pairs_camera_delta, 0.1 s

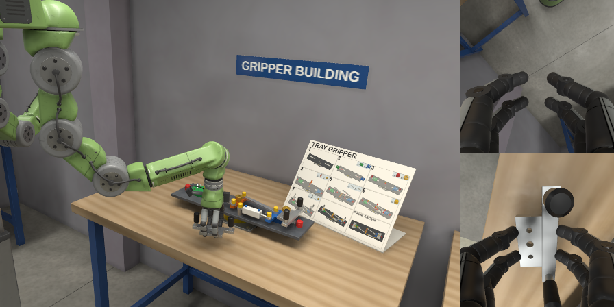R -58 246 1217, -4 95 32, 17 -31 94, 46, tips 18 -30 146, 18 31 146, -18 31 146, -18 -30 146. L -752 -30 1636, -4 95 32, -92 9 -38, 23, tips 19 19 146, 18 -19 146, -18 -19 146, -18 18 146. Base. Camera 1534, 4 -95 -32

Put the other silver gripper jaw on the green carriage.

R: position x=-5 y=-52 z=+7 rotation rx=+0.4 ry=-9.0 rz=-3.0 grip=-15 thumb thumb_x=+0 thumb_y=+23 thumb_z=-7 index index_x=+0 index_y=-33 index_z=-12 middle middle_x=+0 middle_y=-33 middle_z=-12 ring ring_x=+0 ring_y=+33 ring_z=-13 | L: position x=+0 y=+0 z=+0 rotation rx=+0.0 ry=+0.0 rz=-0.1 grip=-1 thumb thumb_x=+0 thumb_y=+0 thumb_z=+0 index index_x=+0 index_y=-1 index_z=+0 middle middle_x=+0 middle_y=+0 middle_z=+0 ring ring_x=+0 ring_y=+0 ring_z=+0 | base forward=+0 left=+0 turn_left=+0.0
